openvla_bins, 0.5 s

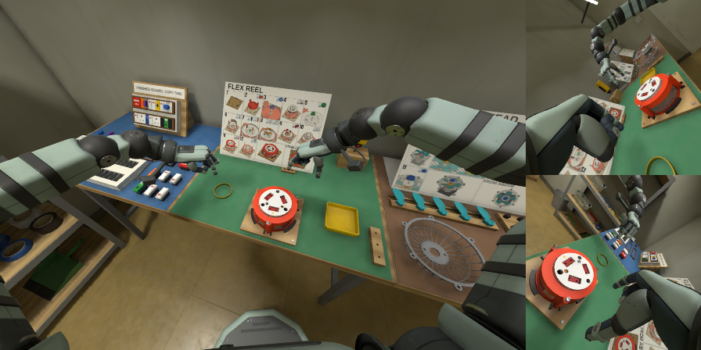R 120 -11 519, -5 66 75, -95 -27 18, 51, tips 13 -4 104, 13 82 105, 5 37 62, -9 33 56. L -146 -9 525, 41 56 72, -88 43 17, 0, tips 17 -37 67, 15 -40 104, 5 -37 62, -9 -34 55. Base. Camera 520, 0 -69 -72

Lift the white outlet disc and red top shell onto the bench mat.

75 168 123 127 72 56 129 128 131 124 128 124 123 128 128 128 128 128 127 128 128 128 128 128 128 0 128 128 128 128 128 128 128 128 128 128 128 128 128 128 128
